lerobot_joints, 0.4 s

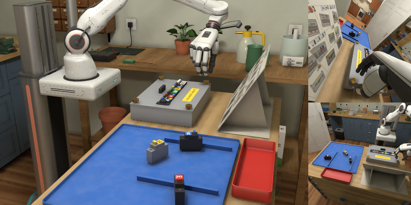R joints -26 43 70 -65 115 100, 638 160 138, 1 -1 -100, -30 -95 1, 40, tips 21 37 176, 33 97 178, 9 97 178, -14 57 94, -30 56 84. Torso joints 578. Base. Camera 953 -1416 599, -32 88 -36, 94 34 -2
{"j1.pos": -26.4, "j2.pos": 42.7, "j3.pos": 70.1, "j4.pos": -64.8, "j5.pos": 115.3, "j6.pos": 100.2, "grip.pos": 29, "thumb_x.pos": 21.4, "thumb_y.pos": 36.5, "thumb_z.pos": 176.2, "index_x.pos": 33.4, "index_y.pos": 97.3, "index_z.pos": 177.9, "middle_x.pos": 8.8, "middle_y.pos": 97.3, "middle_z.pos": 178.1, "ring_x.pos": -13.6, "ring_y.pos": 57.2, "ring_z.pos": 93.6, "little_x.pos": -30.2, "little_y.pos": 55.6, "little_z.pos": 84.5, "t1.pos": 577.8, "forward.pos": 0.0, "left.pos": 0.0, "turn_left.pos": 0.0}

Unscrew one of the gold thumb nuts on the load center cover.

{"j1.pos": -20.4, "j2.pos": 56.1, "j3.pos": 48.8, "j4.pos": -65.7, "j5.pos": 144.9, "j6.pos": 109.7, "grip.pos": 29, "thumb_x.pos": 21.5, "thumb_y.pos": 36.3, "thumb_z.pos": 176.3, "index_x.pos": 33.4, "index_y.pos": 97.0, "index_z.pos": 177.4, "middle_x.pos": 8.8, "middle_y.pos": 97.2, "middle_z.pos": 177.5, "ring_x.pos": -13.7, "ring_y.pos": 57.3, "ring_z.pos": 93.6, "little_x.pos": -29.5, "little_y.pos": 55.5, "little_z.pos": 84.2, "t1.pos": 577.9, "forward.pos": -0.2, "left.pos": 0.1, "turn_left.pos": 0.0}
